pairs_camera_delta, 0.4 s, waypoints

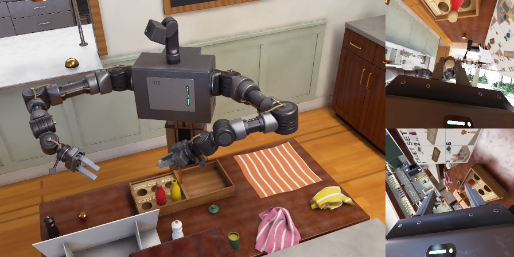R -382 172 1553, 84 54 -1, -33 52 79, 70. L -119 133 1570, -81 38 45, -19 57 -80, 25. Base. Camera 1272, -4 -82 -57

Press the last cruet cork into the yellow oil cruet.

R: position x=-81 y=+53 z=-7 rotation rx=+15.9 ry=-3.7 rz=+23.3 | L: position x=+15 y=+9 z=+27 rotation rx=-4.7 ry=+14.3 rz=-19.6 grip=-6 | base forward=+0 left=+0 turn_left=+0.0
